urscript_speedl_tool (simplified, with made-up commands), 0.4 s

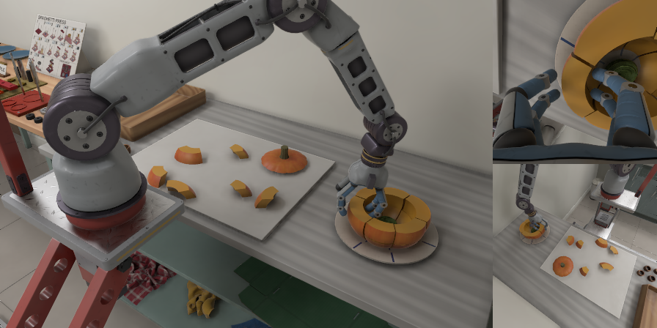R 276 680 845, -13 99 2, 98 13 -13, 52, tips 18 -34 147, 18 34 147, -18 34 146, -18 -34 146. Base. Camera 751, -1 54 84, 100 2 0

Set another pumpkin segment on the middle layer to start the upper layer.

speedl(in_tool([0.021, -0.034, -0.080, 0.00, 0.00, -0.02]), a=5)
rq_move(150)
set_thumb([0.000, 0.000, 0.000])
set_index([0.000, 0.000, 0.000])
set_middle([0.000, 0.003, 0.000])
set_ring([0.000, 0.000, 0.000])
set_base([0.000, 0.000, 0.000])
